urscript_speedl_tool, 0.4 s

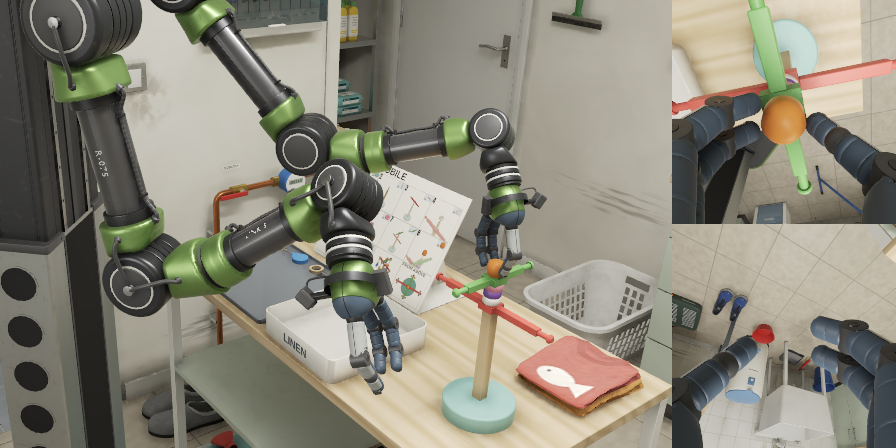R 78 587 874, 33 92 -19, 32 9 94, 38, tips 0 -28 145, 12 27 147, -12 27 146. L 312 639 1305, 0 100 1, 33 1 -94, 32, tips 0 25 146, 12 -24 147, -12 -24 147. Base. Camera 964, 1 40 92, 100 -3 0

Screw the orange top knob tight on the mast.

speedl(in_tool([0.000, 0.000, 0.000, 0.00, 0.00, 0.00]), a=5) # right
rq_move(178) # right
set_thumb([0.000, 0.000, 0.000]) # right
set_index([0.000, 0.000, 0.000]) # right
set_middle([0.000, 0.000, 0.000]) # right
speedl(in_tool([0.001, -0.001, 0.000, 0.00, 0.01, -0.88]), a=5) # left
rq_move(233) # left
set_thumb([0.000, -0.011, -0.002]) # left
set_index([0.000, 0.012, -0.002]) # left
set_middle([0.000, 0.014, 0.000]) # left
set_base([0.000, 0.000, 0.000])
